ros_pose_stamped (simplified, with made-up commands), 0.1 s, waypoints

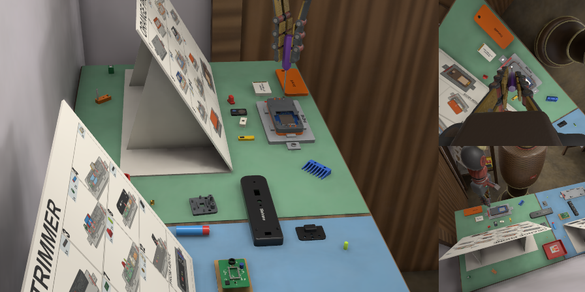R 332 -444 929, 0 0 -100, -58 82 1, 14. Base. Camera 839 571 1418, -29 -80 -53, -94 33 2
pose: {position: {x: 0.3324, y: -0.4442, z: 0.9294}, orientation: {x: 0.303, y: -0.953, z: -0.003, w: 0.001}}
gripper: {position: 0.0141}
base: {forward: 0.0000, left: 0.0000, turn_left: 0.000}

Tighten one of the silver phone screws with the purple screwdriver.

pose: {position: {x: 0.3372, y: -0.4462, z: 0.9280}, orientation: {x: 0.724, y: -0.690, z: -0.003, w: -0.002}}
gripper: {position: 0.0050}
base: {forward: -0.0001, left: -0.0001, turn_left: -0.001}
